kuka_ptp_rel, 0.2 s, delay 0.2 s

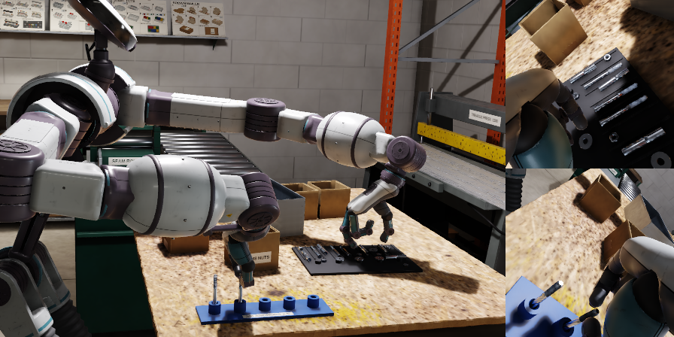R joints 79 89 -68 116 126 -67 -91, 487 -384 75, 15 11 -98, -24 97 7, 6, tips 24 39 133, 26 77 135, 9 54 90. L joints 107 4 -94 44 112 -102 -128, 814 -38 60, 17 3 -98, 97 19 17, 41, tips 22 -16 146, 22 -100 148, 9 -55 92. Torso joints 499. Base. Camera 481 -1726 615, 1 98 -21, 100 0 4

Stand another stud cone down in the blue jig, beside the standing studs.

R: PTP_REL {A1 0.56, A2 0.23, A3 0.86, A4 0.25, A5 0.39, A6 -0.96, A7 0.84}
R: GRIP(5.4)
L: PTP_REL {A1 0.00, A2 0.03, A3 0.00, A4 0.05, A5 0.00, A6 0.01, A7 0.02}
L: GRIP(41.1)
